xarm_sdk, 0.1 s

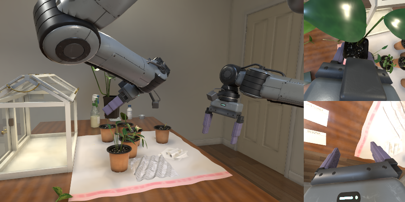R 383 21 198, 4 16 -99, 87 48 12, 94. L 507 379 281, 32 70 -64, 91 -41 0, 51. Base. Camera -196 444 405, 95 -29 -14, -29 -96 2
right.set_servo_cartesian([383.2, 20.5, 197.6, 173.2, -6.9, 119.6])
right.set_gripper_position(850)
left.set_servo_cartesian([507.3, 378.8, 281.1, 179.9, -49.9, 65.6])
left.set_gripper_position(462)
base.move(0.0, 0.0, 0.0)

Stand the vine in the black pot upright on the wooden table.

right.set_servo_cartesian([384.5, 20.8, 198.1, 173.2, -6.9, 119.6])
left.set_servo_cartesian([508.7, 379.0, 281.9, 179.9, -50.0, 65.6])
left.set_gripper_position(326)
base.move(25.3, 1.8, -0.8)
